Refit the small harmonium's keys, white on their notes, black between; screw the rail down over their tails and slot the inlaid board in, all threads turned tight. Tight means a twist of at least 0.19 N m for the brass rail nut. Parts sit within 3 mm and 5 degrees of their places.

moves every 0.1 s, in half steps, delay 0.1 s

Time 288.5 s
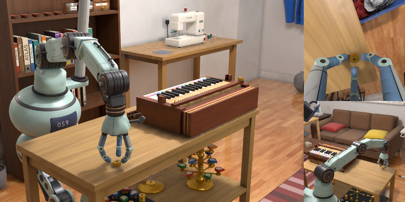C517 R471637553500600500492500400039t500473646i524514647m476514647e430557628

R501518501500498500500
hold
hold
hold
Rt500504500i496498500m505497499
hold
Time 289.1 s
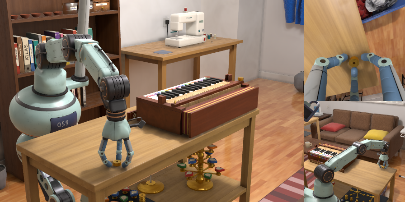C517 R471639553500600500493500400039t500473646i524514647m476514647e430558627

Rt500504501i496498500m505497500
Rt500504500i496497500m504498500
Rt500505500i496497500m504498500
Rt500505500i496497500m504497500
Rt500505500i495498500m504497500
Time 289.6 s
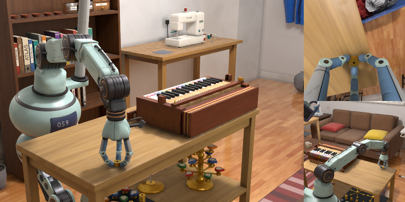C517 R471639553500600500493500400025t500479646i518510647m482510647e430558627

Rt500503499i495498498m504498498
Rt500508496i489494494m511494494
Rt500514493i482489489m518490489
R500490500t500515493i482489489m519489489
R500470500m517489489
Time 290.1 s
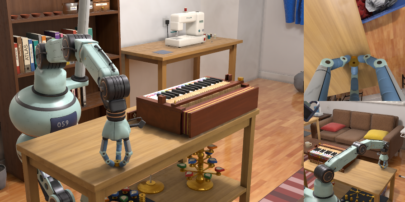C517 R471639553500600500493500400020t500481646i515509646m485509646e430558627

R509456514500478500500t500514493m517489490
R523454537500442500500
R537454555500414500500m516489490
R543460563501400499500
R545464564501396499500
